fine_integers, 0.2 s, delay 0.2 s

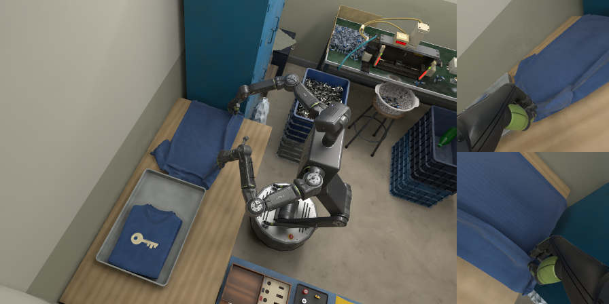R 575 -298 843, -36 0 -93, 93 -1 -36, 0, tips 16 48 120, 23 58 125, 3 57 125, -12 52 122, -28 54 110. L 515 156 949, -4 1 -100, -100 3 4, 0, tips 13 -50 120, 18 -58 126, 3 -54 125, -13 -49 121, -28 -50 109. Base. Camera 354 1055 2490, 9 -53 -84, -95 -30 9
57481,-29823,84298,-20293,-20097,3842,0,1584,4828,12000,2343,5800,12543,333,5661,12472,-1249,5200,12185,-2786,5398,10957,51537,15633,94885,21637,-22378,-547,0,1256,-4955,12049,1814,-5820,12638,345,-5391,12514,-1273,-4865,12147,-2808,-5013,10923,0,0,0

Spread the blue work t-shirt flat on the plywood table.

57087,-29773,84751,-20285,-20104,3855,0,1930,6800,10927,2039,4002,11765,421,4803,12080,-1249,5191,12185,-2772,5482,10958,45514,15646,94404,22988,-20860,-565,0,1859,-7074,10909,1996,-3632,11684,411,-4466,12048,-1273,-4940,12146,-2801,-5010,10924,8,12,-1
